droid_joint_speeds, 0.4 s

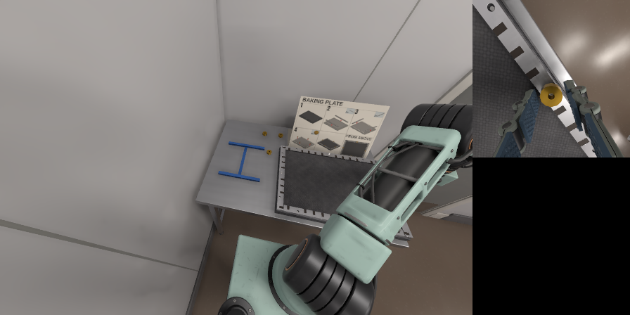R joints 31 61 -33 67 33 61 133, 446 -473 85, 0 0 -100, -33 -94 0, 39. Torso joints 436. Base. Head 12 52. Camera -7 151 715, 60 13 -79, 21 -98 0

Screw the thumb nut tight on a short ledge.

[0.20, -0.08, 0.41, -0.02, -0.42, -0.07, -1.89, 0.72, 0.000, 0.000, 0.000, 0.000, 0.00, 0.00]
